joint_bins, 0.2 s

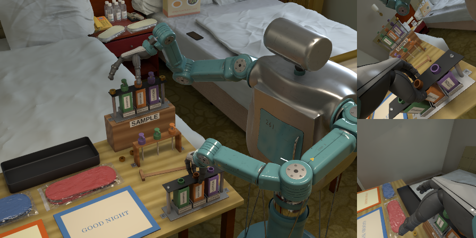R joints 38 63 19 119 50 -104 82, 477 -480 395, 56 31 -77, 48 -88 0, 96, tips 15 -12 123, 21 106 124, 4 106 125. L joints 85 7 -87 83 96 -55 -31, 429 -120 136, -1 -3 -100, 18 98 -3, 40, tips 16 -19 124, 24 -75 125, 7 -74 125. Torso joints 285. Base. Camera 1228 809 1220, -51 -65 -56, -78 62 -1

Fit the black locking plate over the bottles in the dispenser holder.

128 128 128 128 128 128 128 255 128 128 128 128 128 128 128 128 128 126 128 127 127 127 129 127 68 128 128 128 128 128 128 128 128 128 128 128 128 128
